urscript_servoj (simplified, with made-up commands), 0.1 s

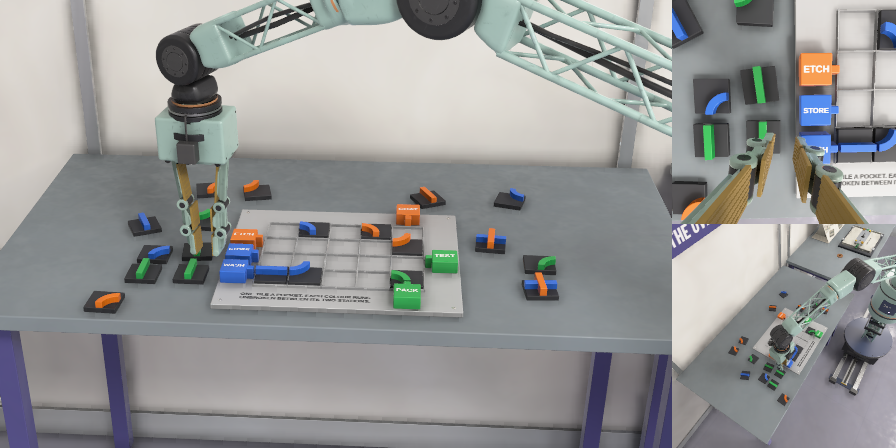R joints 24 68 47 0 66 75, 998 -423 78, -2 1 -100, -99 14 2, 28. Torso joints 164. Base. Camera 645 1169 926, 7 -89 -45, -100 -8 0
servoj([0.4117, 1.1859, 0.8237, -0.0016, 1.1536, 1.3014])
rq_move(215)
set_torso([0.164])
set_base([0.000, 0.000, 0.0000])

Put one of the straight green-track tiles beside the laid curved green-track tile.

servoj([0.4020, 1.2450, 0.7106, 0.0023, 1.1831, 1.1874])
